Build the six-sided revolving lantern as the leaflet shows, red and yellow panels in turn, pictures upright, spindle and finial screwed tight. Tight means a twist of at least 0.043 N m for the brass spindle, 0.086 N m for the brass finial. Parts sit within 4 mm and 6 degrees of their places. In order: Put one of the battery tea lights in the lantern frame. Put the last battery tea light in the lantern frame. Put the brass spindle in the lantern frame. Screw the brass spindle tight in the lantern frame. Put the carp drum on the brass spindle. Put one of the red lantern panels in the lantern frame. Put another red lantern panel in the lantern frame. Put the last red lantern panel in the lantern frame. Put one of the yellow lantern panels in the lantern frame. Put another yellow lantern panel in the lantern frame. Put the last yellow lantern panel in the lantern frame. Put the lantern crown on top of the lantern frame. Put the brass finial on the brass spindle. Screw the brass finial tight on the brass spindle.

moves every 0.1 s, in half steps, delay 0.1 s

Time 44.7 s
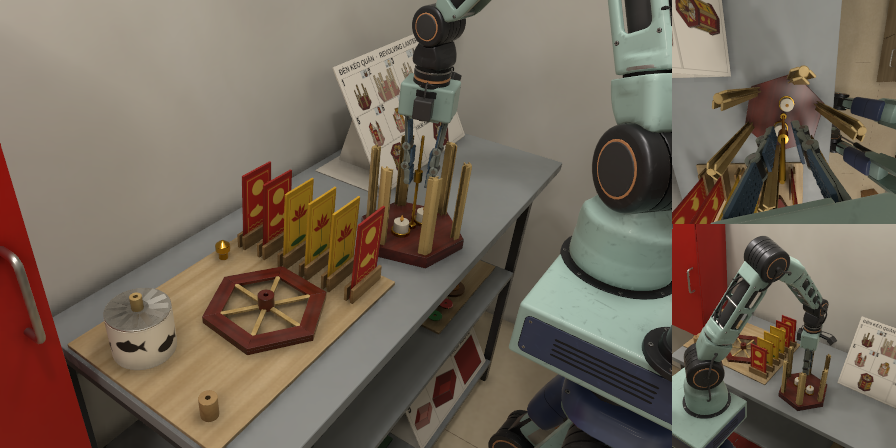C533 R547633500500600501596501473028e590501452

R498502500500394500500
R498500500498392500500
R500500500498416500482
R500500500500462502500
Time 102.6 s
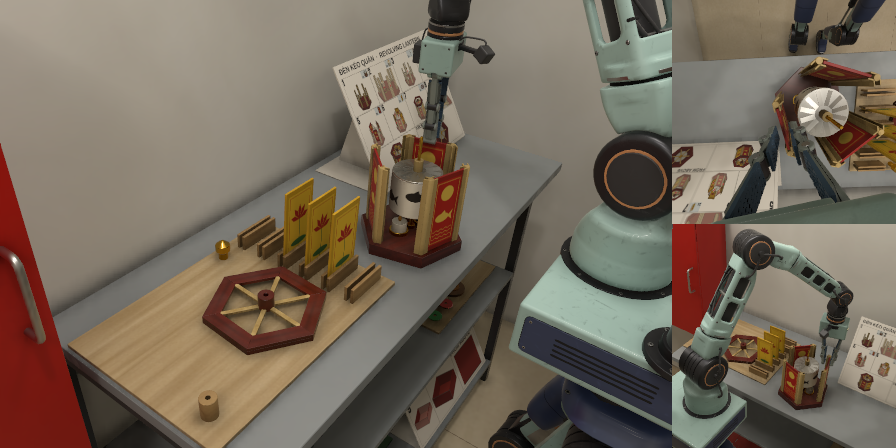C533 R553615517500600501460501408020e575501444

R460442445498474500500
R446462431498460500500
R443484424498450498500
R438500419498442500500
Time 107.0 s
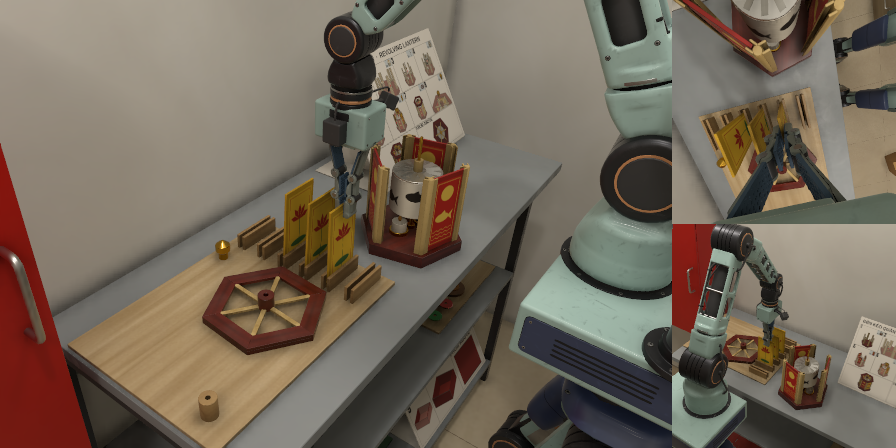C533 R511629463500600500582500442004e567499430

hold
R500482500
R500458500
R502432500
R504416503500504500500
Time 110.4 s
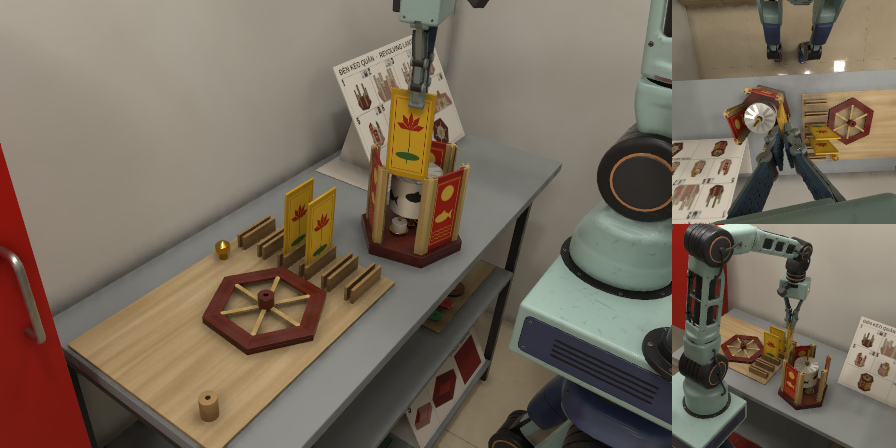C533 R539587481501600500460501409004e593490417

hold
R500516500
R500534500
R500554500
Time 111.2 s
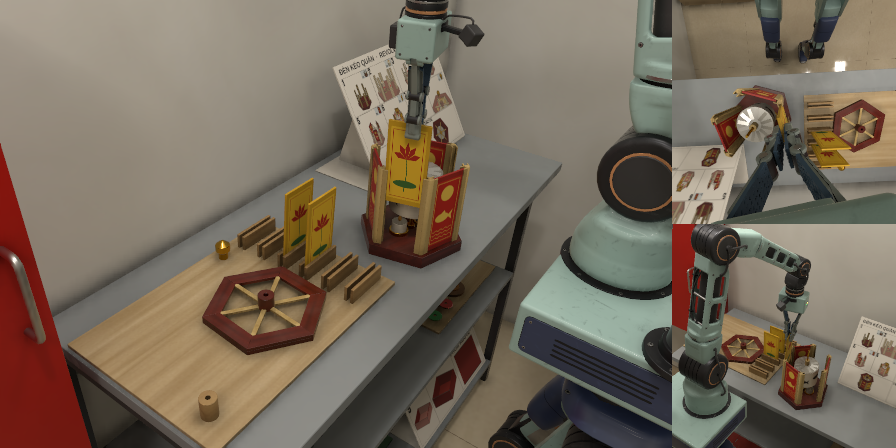C533 R539603481502600500460500409004e588491422

R500576500
R500568500
R500556500e467512519
R500542500502500500500
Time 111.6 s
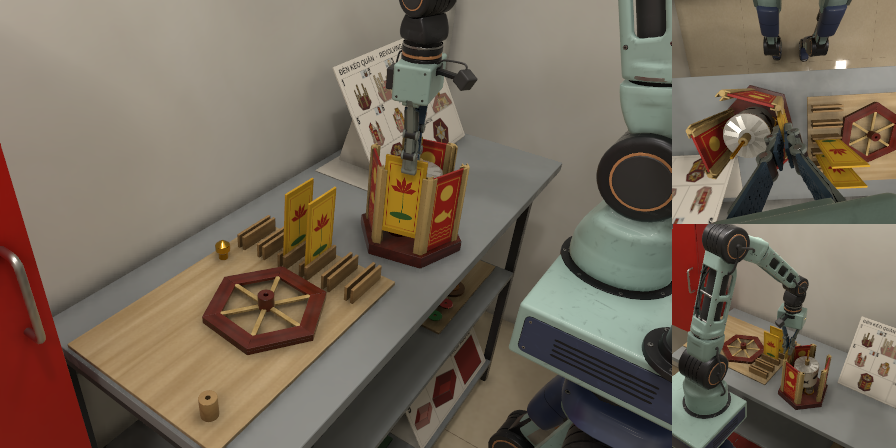C533 R539620481501600500460500409004e579494428

R500528500
R500512502
hold
R500504502
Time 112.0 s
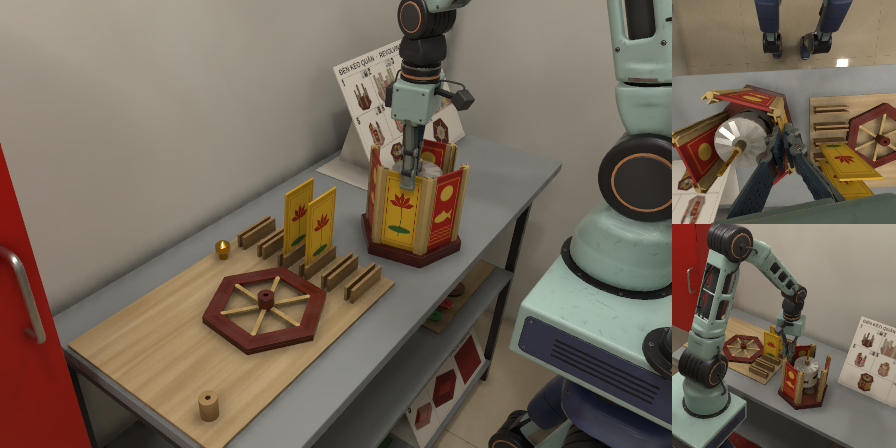C533 R539625481501600500460501408004e578495429

hold
R500500500
hold
hold
hold
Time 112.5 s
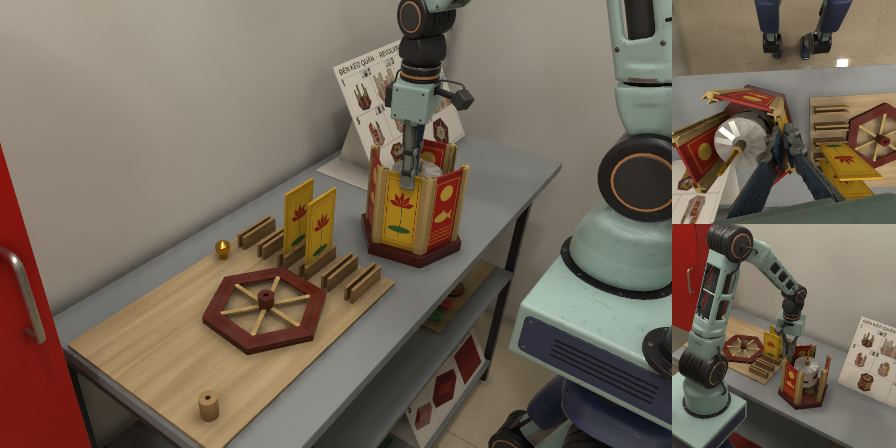C533 R539625481501600500460501408004e578495429

R500500502500500500514
hold
hold
hold
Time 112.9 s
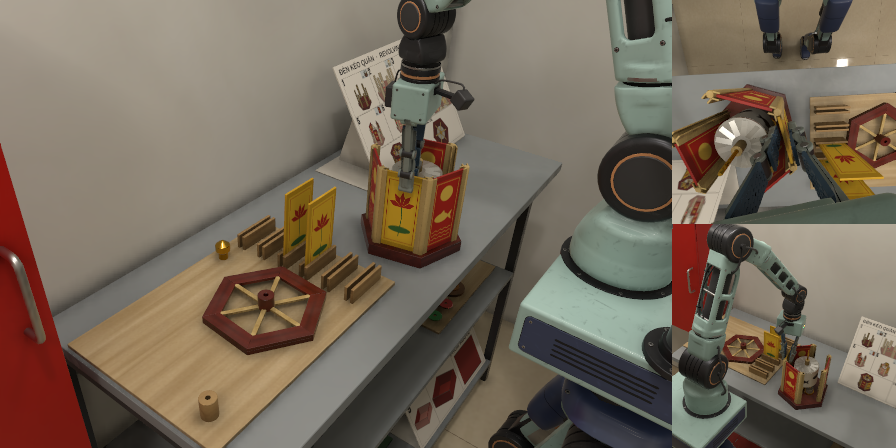C533 R539625481501600500460501409020e578495429

hold
hold
R500484500
R496464497500496500510
R477450490500478500500
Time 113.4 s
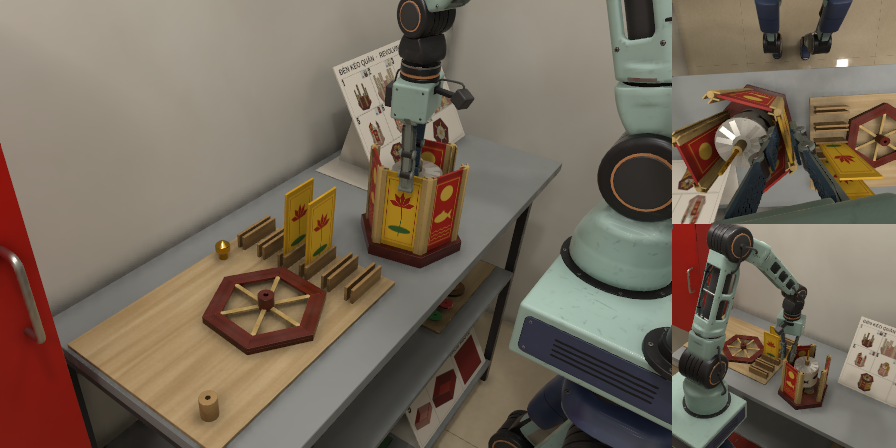C533 R539624481501600500460501409020e578495429

R456448485498458500500
R437462478498438500500
R427480474498422500500
R427492474498416502500
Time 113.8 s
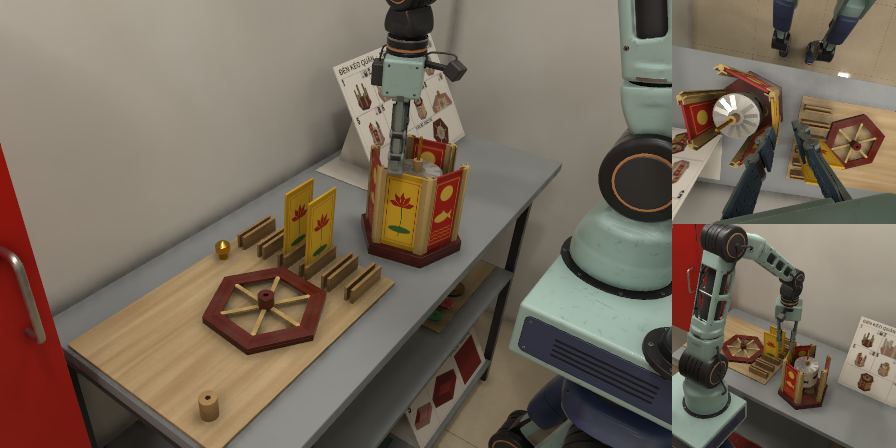C533 R531613478501600500488500401030e580493426

R427494474500414502500
R429496474500418502500
R425498474500420502500
R427504474498430502500
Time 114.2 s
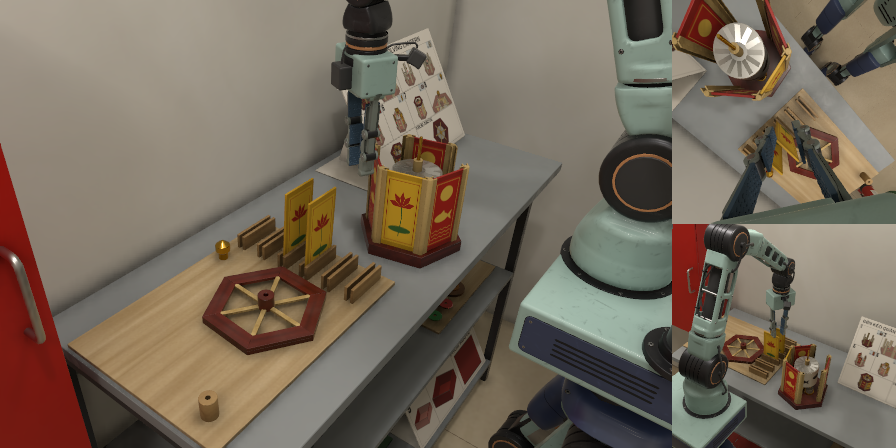C533 R515612472501600500550500413030e575496428

R433508475498444502500
R460516485500468502500
R485520494
R498514500500498502500
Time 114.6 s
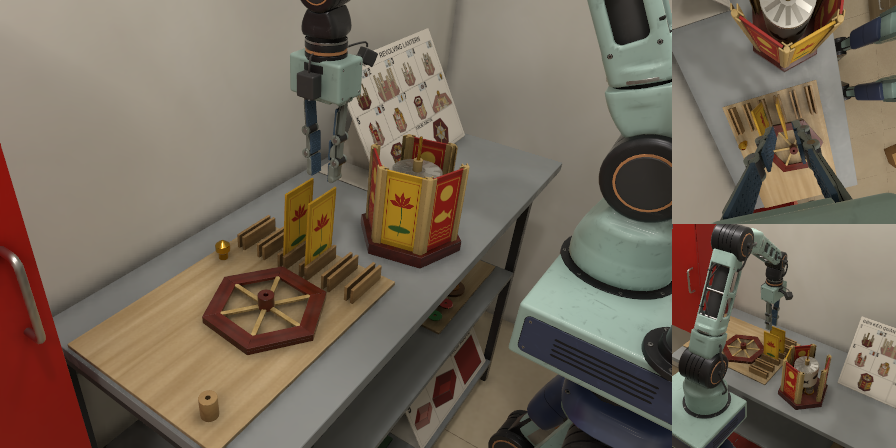C533 R501614467501600500581499441030e567499431

hold
hold
hold
R497494508
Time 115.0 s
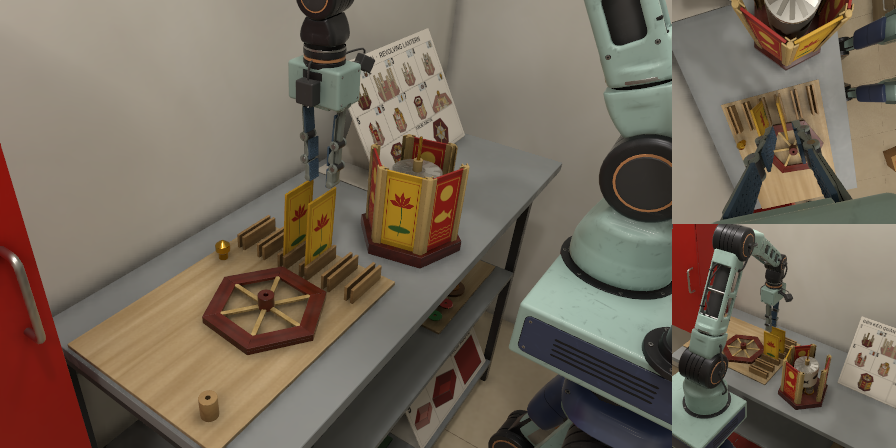C533 R501615467500600500582500442030e567499432

R492490513
R492496513502500500500
R495506507
R497506504
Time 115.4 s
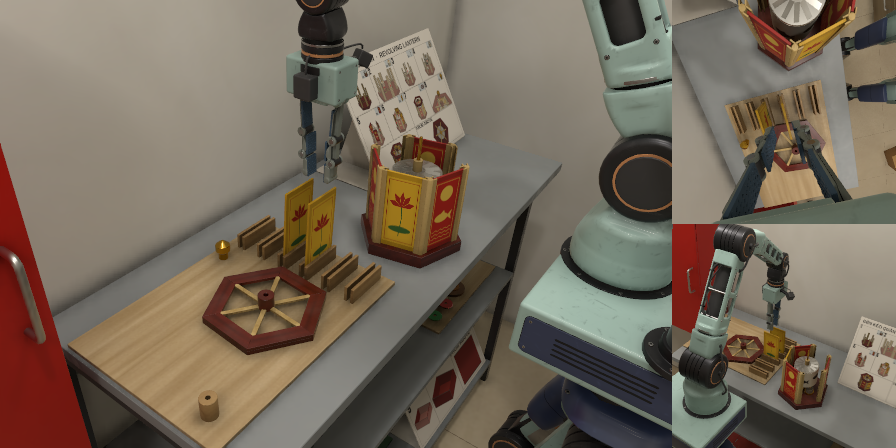C533 R500614469500600500581500442030e566500432

hold
hold
hold
R506516503
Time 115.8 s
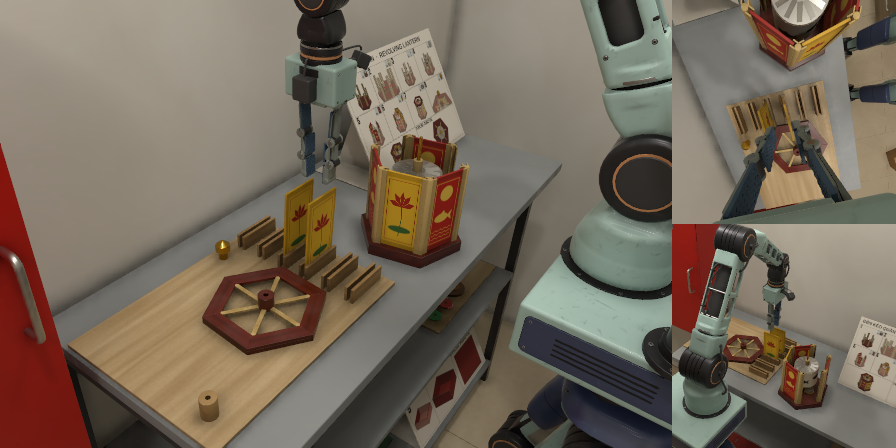C533 R499615470500600500581501442030e566500433

R511534508
R511550510
R509556508
R506546503
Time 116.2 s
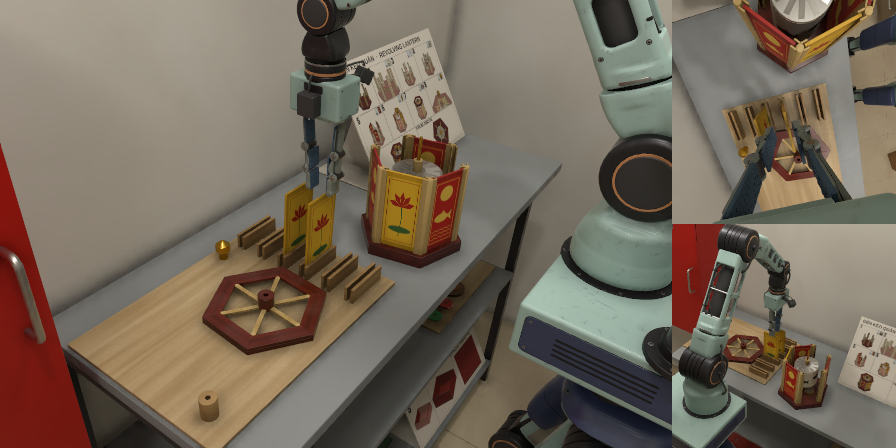C533 R501623471500600500581500442030e564502435

R502530500
R500514500
hold
hold
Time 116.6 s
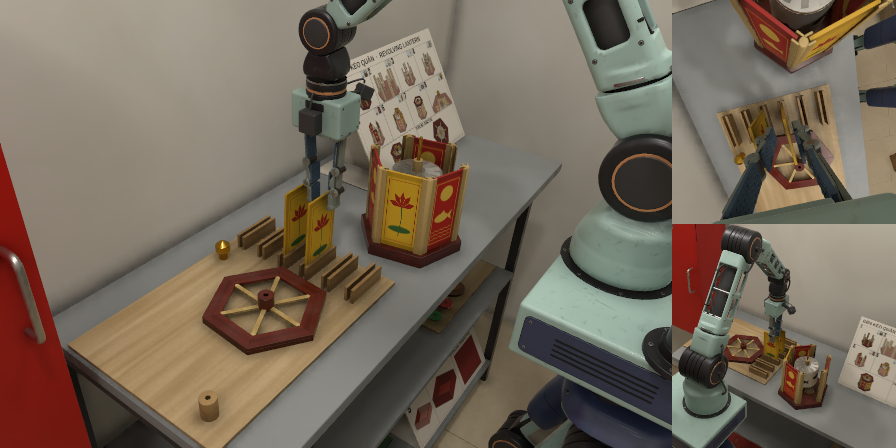C533 R502629471500600500581500442030e561504437

R500500500500502500470
hold
hold
hold
hold
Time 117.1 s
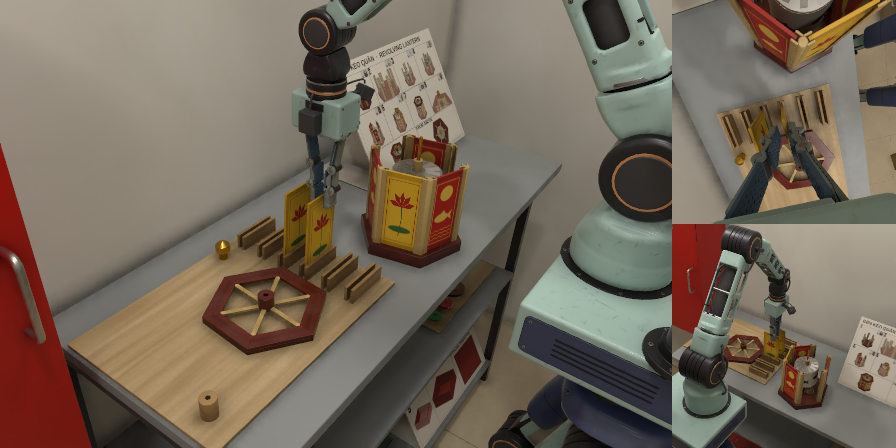C533 R502629471500600500581500441009e561504437

hold
hold
hold
R500482500
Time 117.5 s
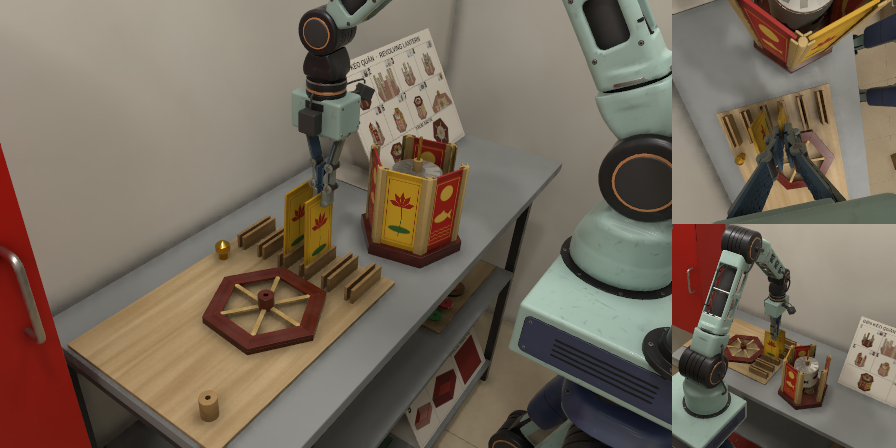C533 R502629471500600500581500441004e561504437

R500462500
R502438500
R502424502
R505412507
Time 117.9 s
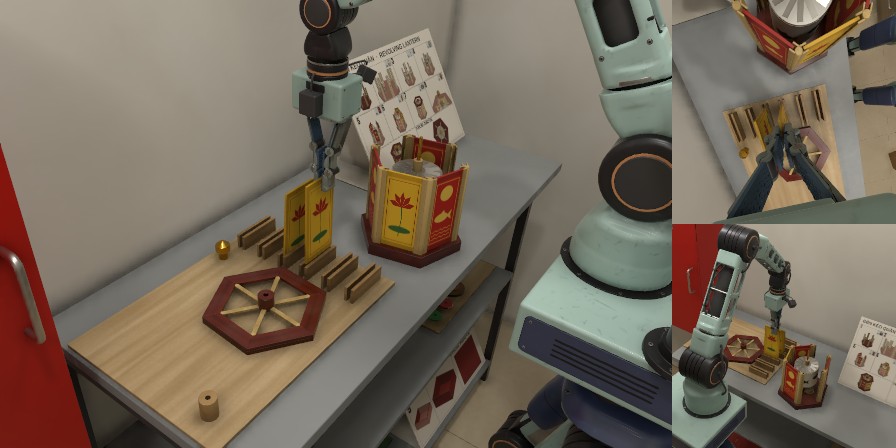C533 R502619472499600501581501441004e565501435

R510408514
R518408525498502500500
R527410537498508500500
R535422548498512500500
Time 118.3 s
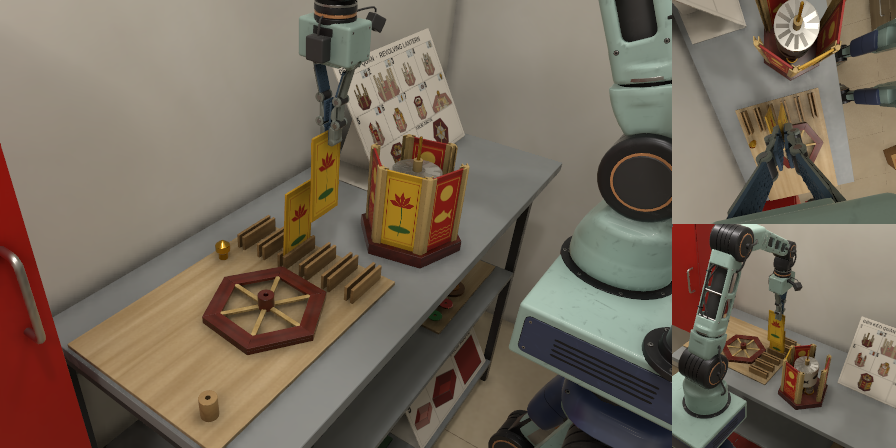C533 R505599476499600500580501440004e573497430

R542434555500516498500
R548446565500518498500
R553454571500518500500
R555466574500518500500
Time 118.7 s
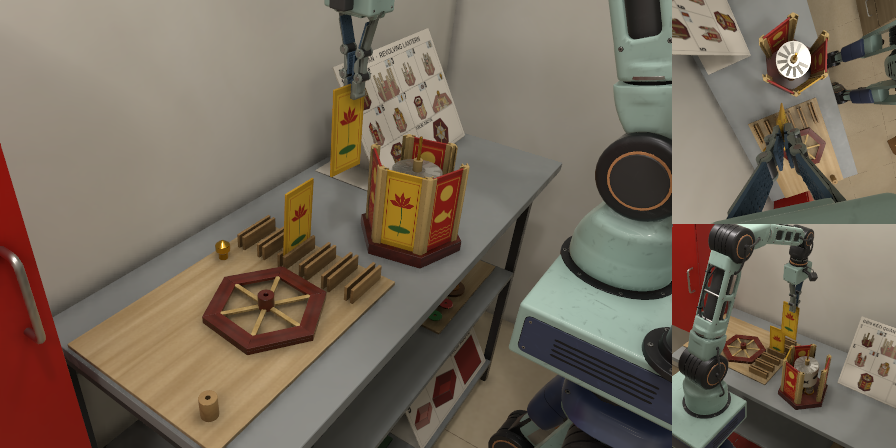C533 R515585489500600500572500431004e578495430

R556474578500518498500
R556480578500516498500
R555486576500516500500
R550498565502512500500
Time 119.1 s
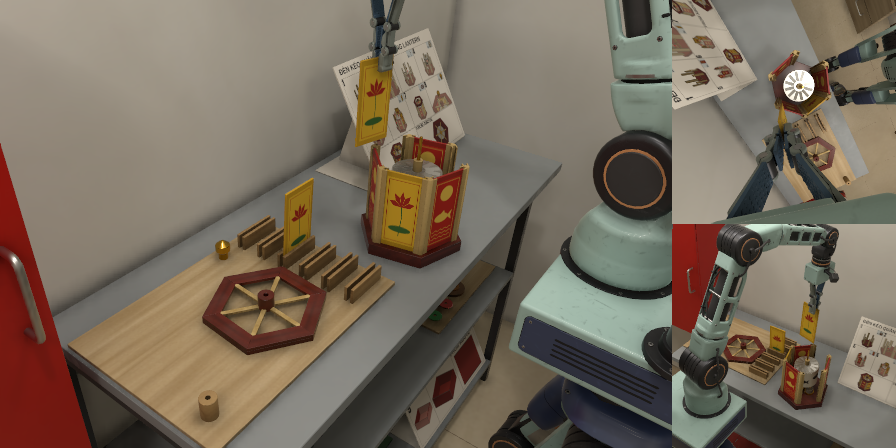C533 R529579508500600499561500421004e580497437

R538512551502506500500
R523520532
R512520516
R503512505
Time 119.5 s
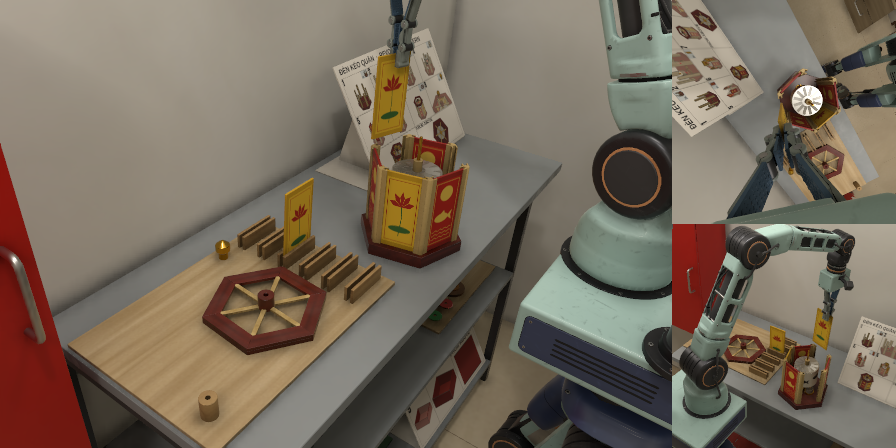C533 R534582515500600500559500419004e580498441

hold
hold
hold
R506500503500502498500
R511500508501502496500
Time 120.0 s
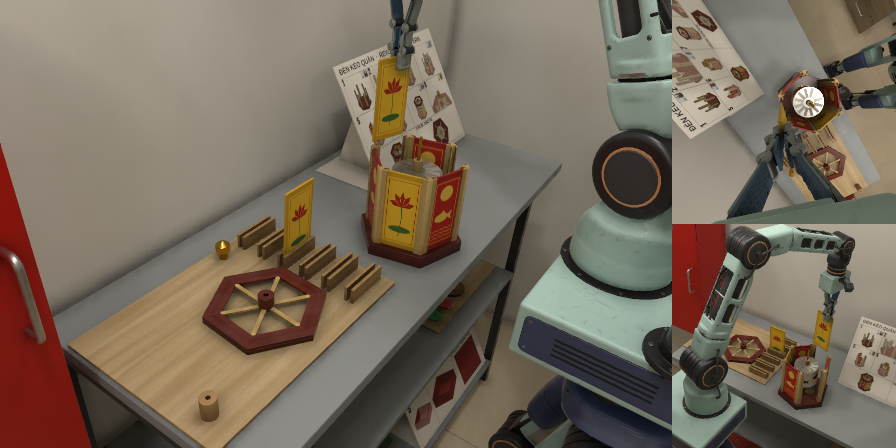C533 R535583515500600500559500419004e580498441

R509500508
hold
hold
hold
R500502500
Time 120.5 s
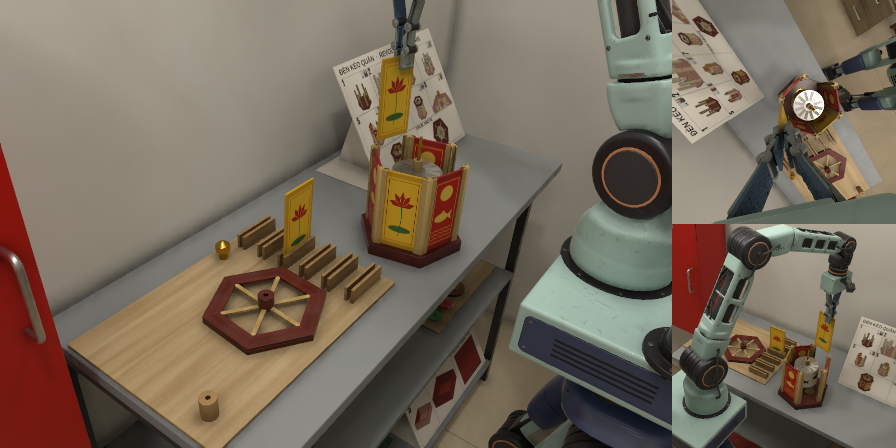C533 R536583517501600501558500419004e580498441

R502506500
R502510500
R502510500
R500510500
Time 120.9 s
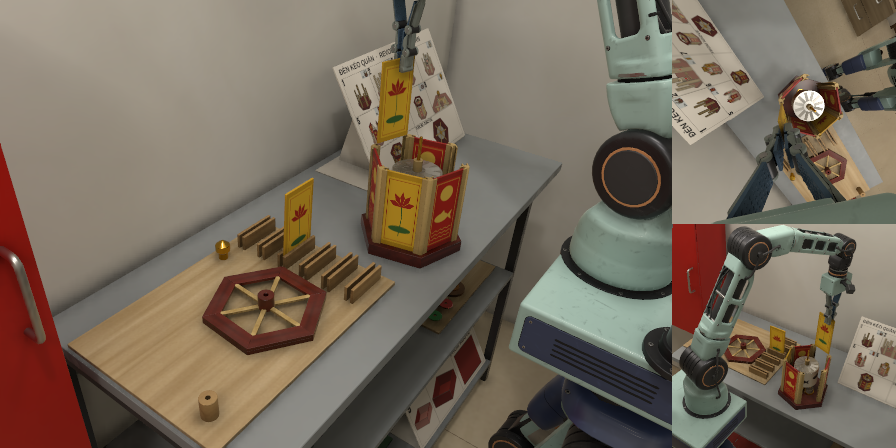C533 R537584517501600501559500419004e580498442

R500508502
R500508502
R500506500
R500506498
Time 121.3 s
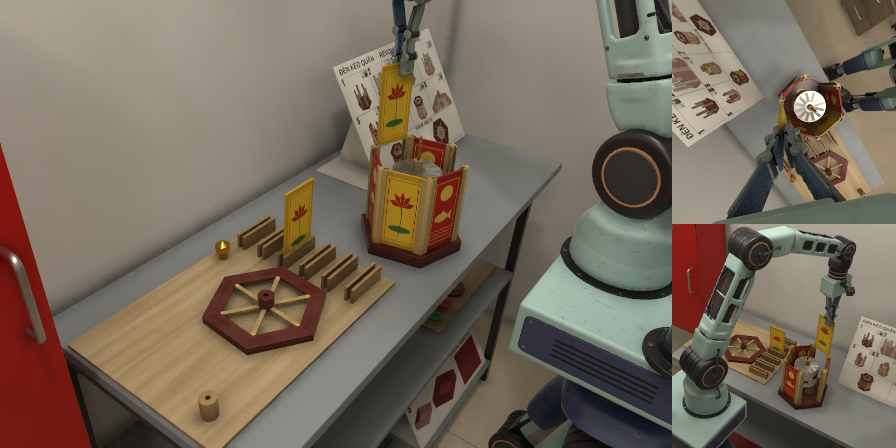C533 R537586517501600501559500419004e579499442

R500504500
R500502500
hold
hold
R500516500
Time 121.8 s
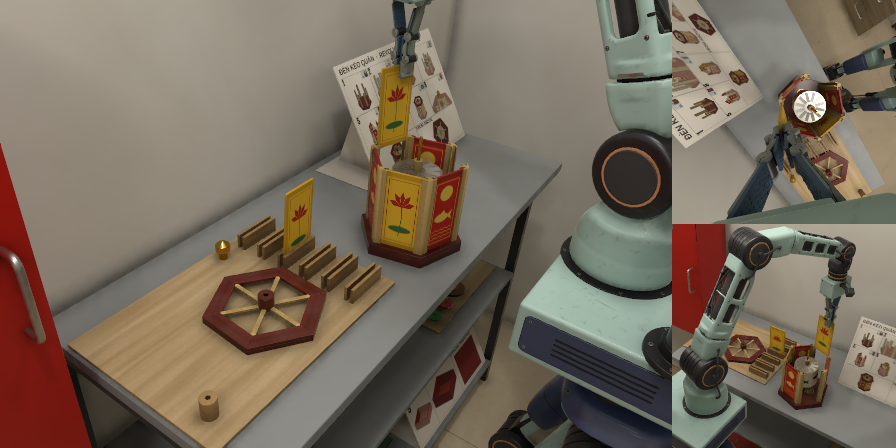C533 R537587517501600501559500419004e579499442

R500536500
R500556500
R500568500e484508510
R500574500
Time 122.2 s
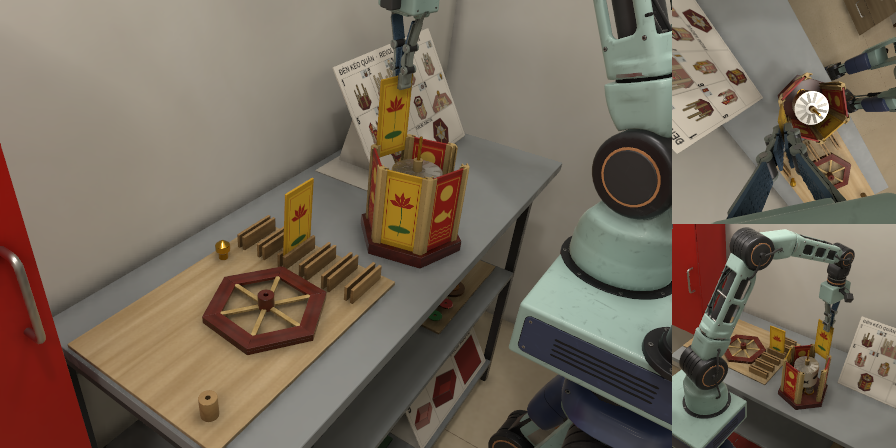C533 R537594517502600500559499419004e578500443

R500576500
R502576500
R500576500502502500500
R500568500
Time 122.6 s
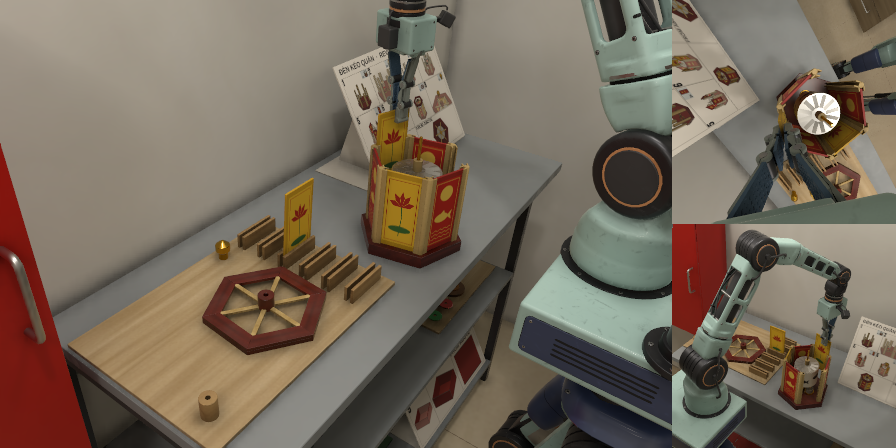C533 R537611517502600500559499419004e574503448

R500558500
R500542500
R500526500
R500512500
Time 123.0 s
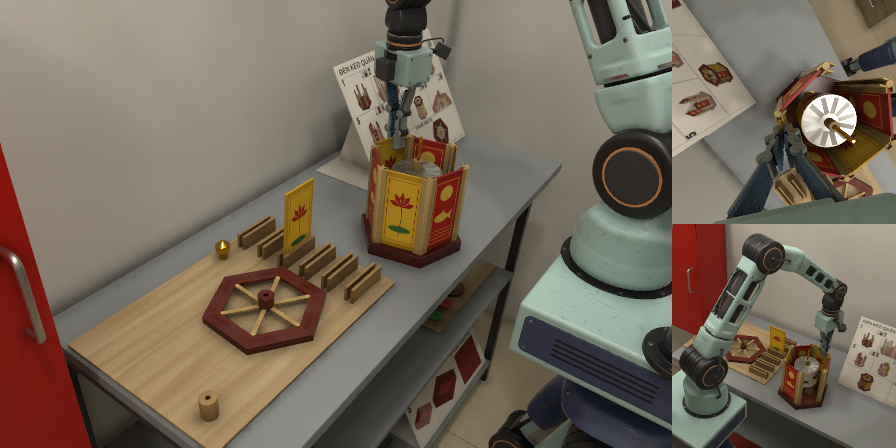C533 R536624517501600501558500419004e571506452

hold
hold
R500500500
hold
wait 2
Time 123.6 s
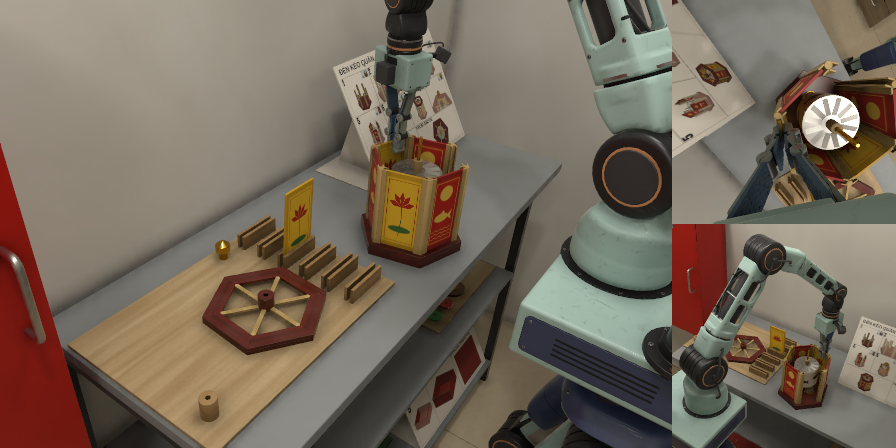C533 R537625517501600501558500419004e572506452

R500500500500500500514
hold
hold
hold
hold
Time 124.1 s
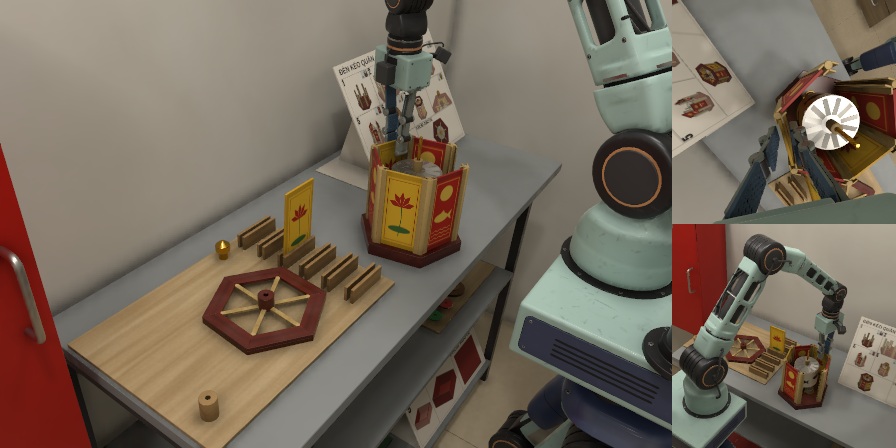C533 R537625517501600501558500419020e572506452

hold
R500482500
R496464497500498500510
R481452483500496500500
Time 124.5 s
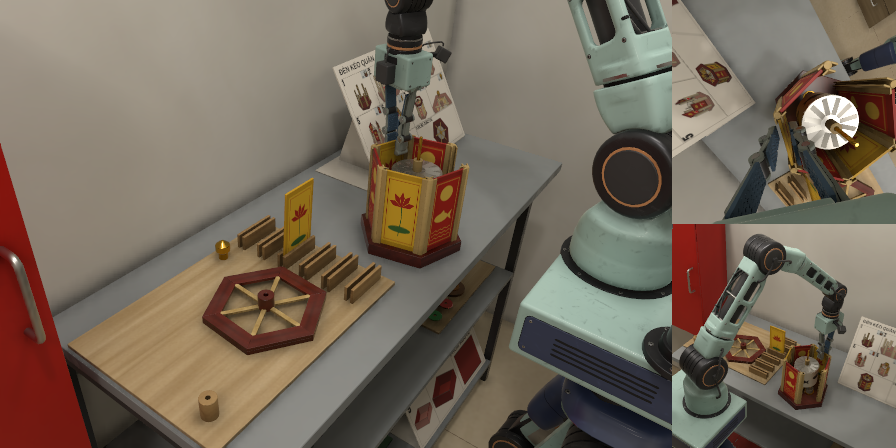C533 R537623517501600501558500419020e572506451

R461452463500494500500
R440462444498490500500
R426478431498486500500
R422490429500482500500
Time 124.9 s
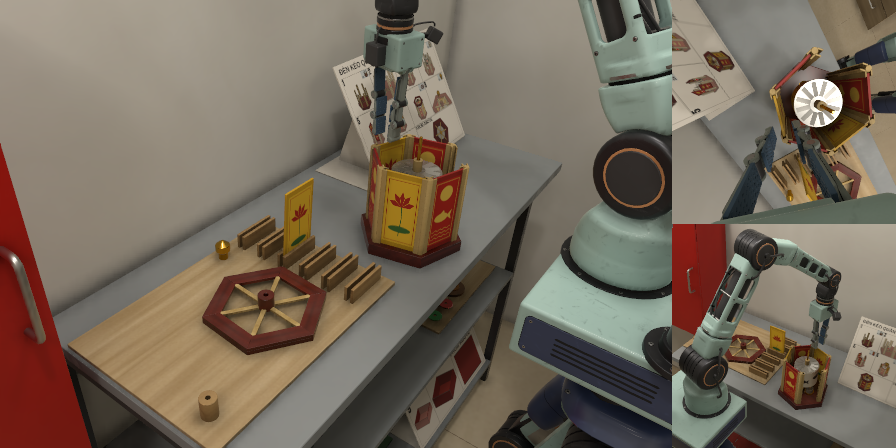C533 R527613507501600501563500422030e572502444

R422494429500482500500
R422494429498482502500
R421496426498480502500
R421498426500482500500
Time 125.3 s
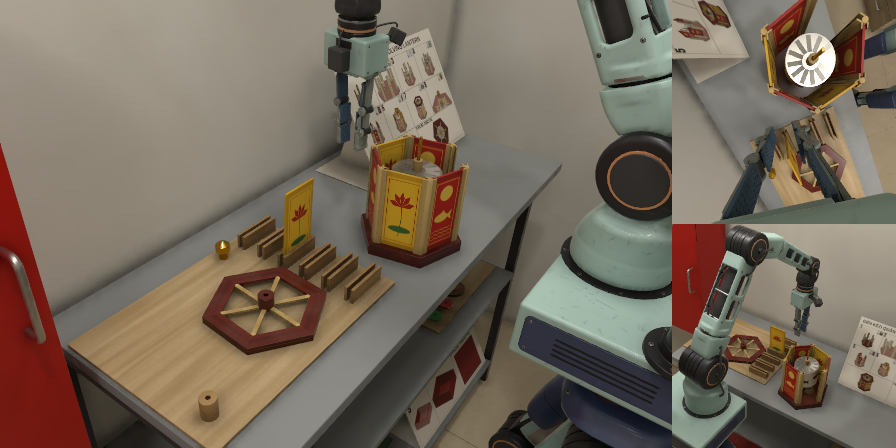C533 R512612494501600501572500431030e568501440

R424500429500484500500
R431504438498488502500
R445508449498492502500
R466516470500496502500
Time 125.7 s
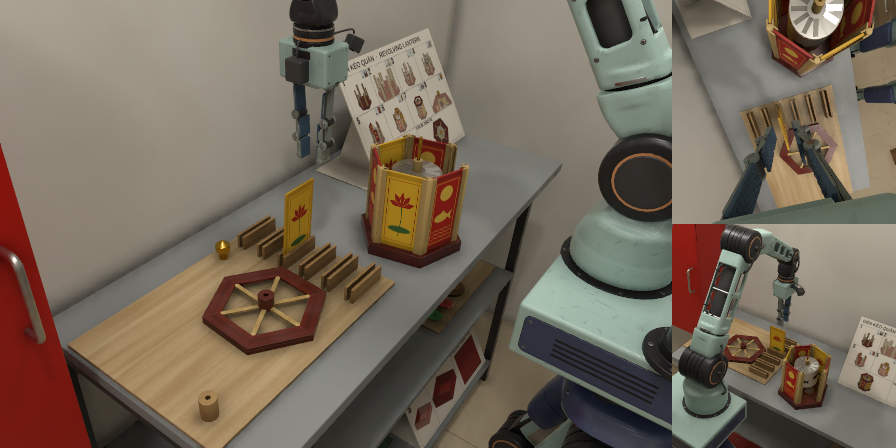C533 R494612477501600500580500440030e561504436

R488522488
R498516498
hold
hold
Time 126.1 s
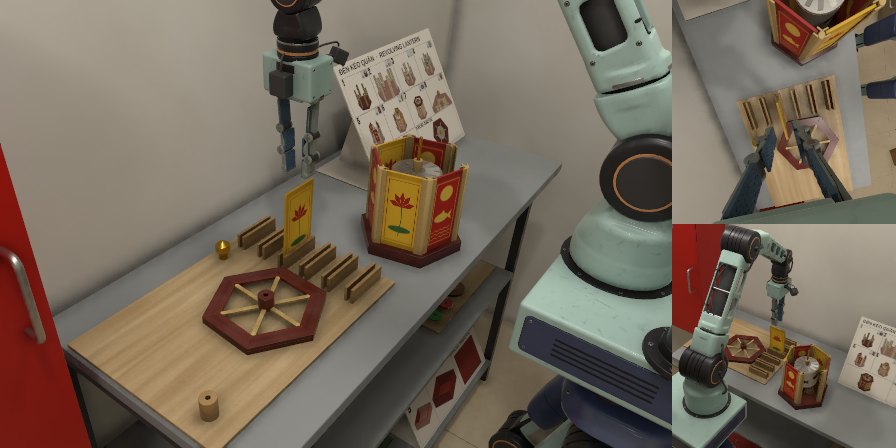C533 R491615474500600500581500441030e559505436

R502500502500498500500
hold
R500500500
R498502500
R495514507
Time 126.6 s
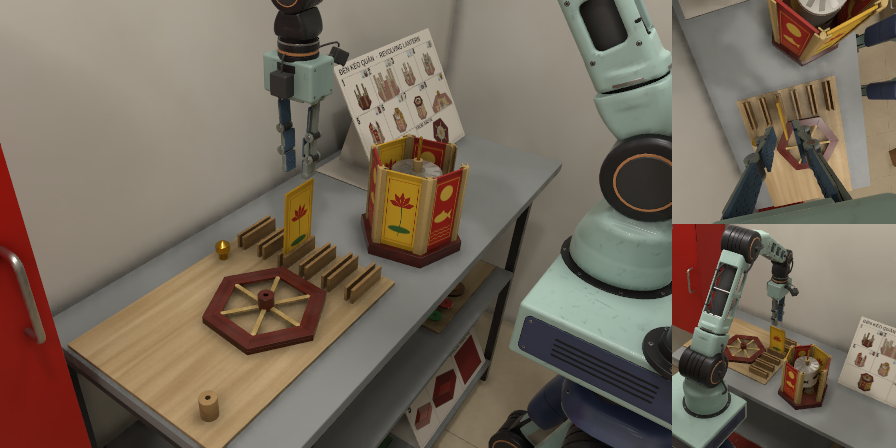C533 R491615474500600500581500442030e559505436

R492530515
R492548515
R494556509
R497546504
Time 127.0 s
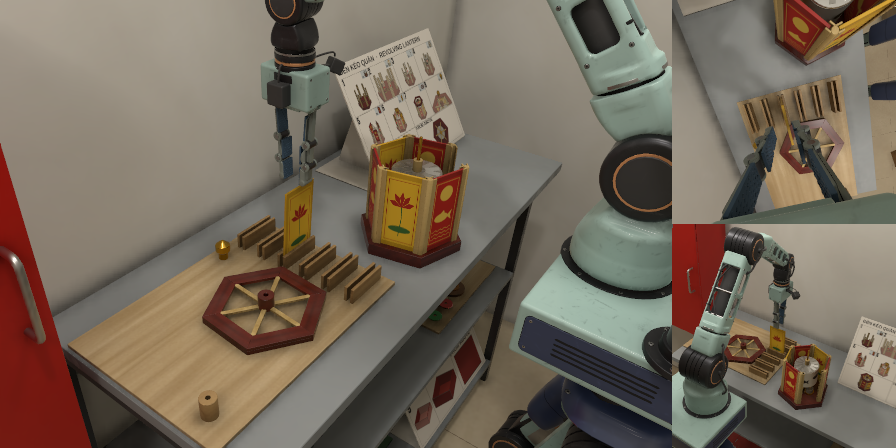C533 R489622476500600500581500442030e556508439

R500530502
R500514500
hold
hold
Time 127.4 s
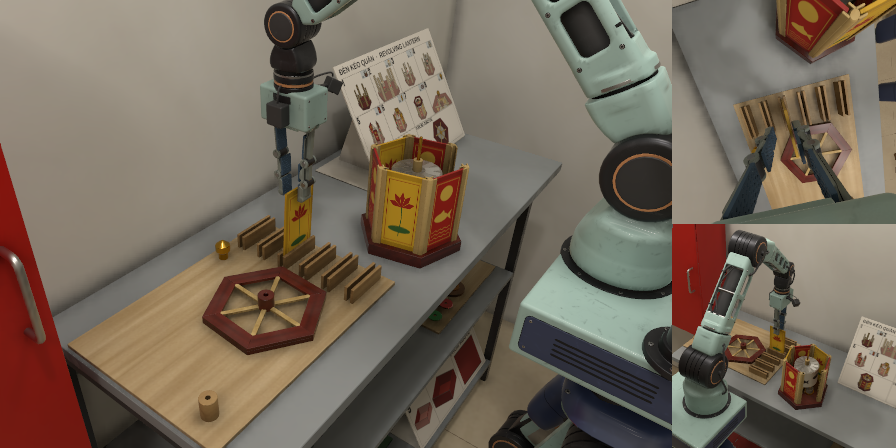C533 R489629477500600500581500442030e553511441

R500500500500500500470
hold
hold
hold
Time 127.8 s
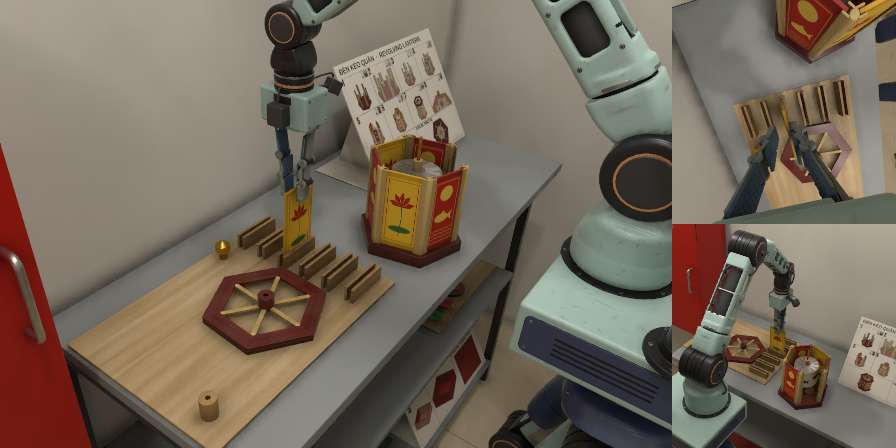C533 R489629477500600500581500442016e553511441

hold
hold
hold
hold
R500480500
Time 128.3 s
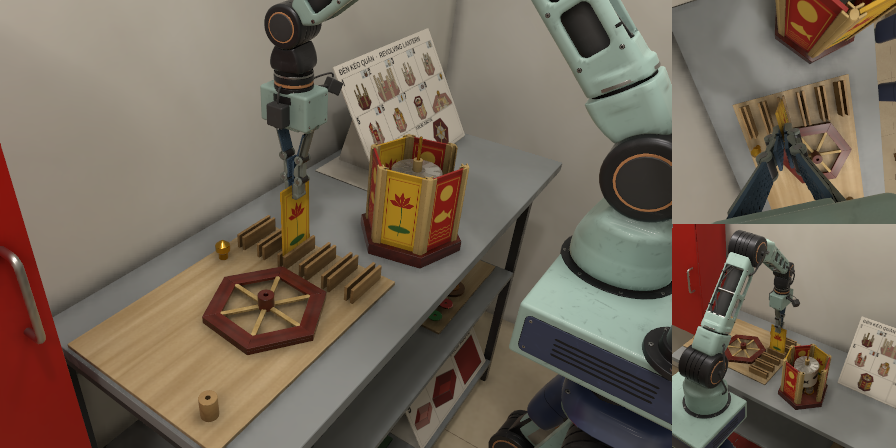C533 R489629477500600500581500442004e553511441

R500458500
R500432500
R500414500e526472476
R504398501e530472475
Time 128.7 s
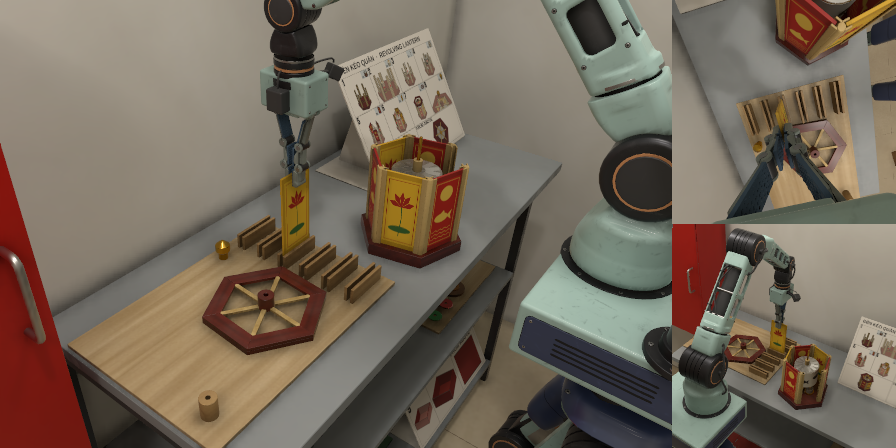C533 R489621477500600500581500442004e556508439

R512394504498498500500e534474479
R527398510498494500500
R542404515500488500500
R560414518500482500500
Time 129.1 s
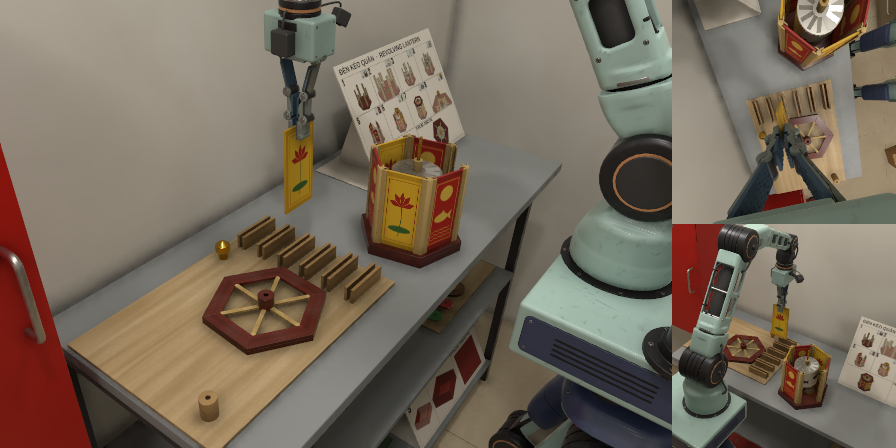C533 R492598478499600500583501443004e564501434

R573428522498478498500
R585446528498474498500
R594458531500470498500
R598468530500468500500
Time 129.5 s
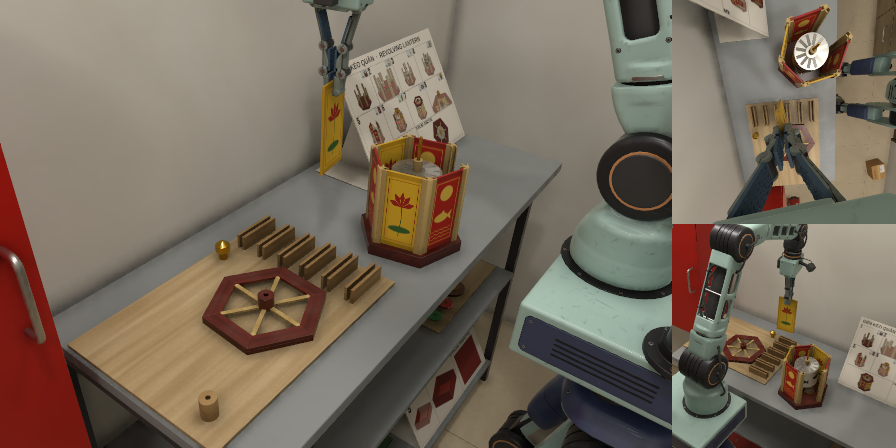C533 R507582483499600500591501458004e577495430

R600474530500468500500
R600480532500468498500
R602480533500468498500
R600482532498470500500
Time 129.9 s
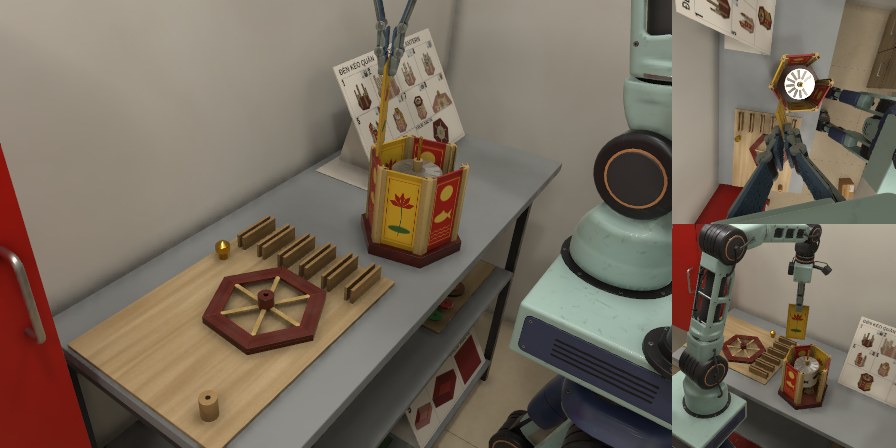C533 R530576490499600500598501481004e588492425

R600486532498472500500
R602496533500474498500
R597510530502478498500
R577528525502486498500
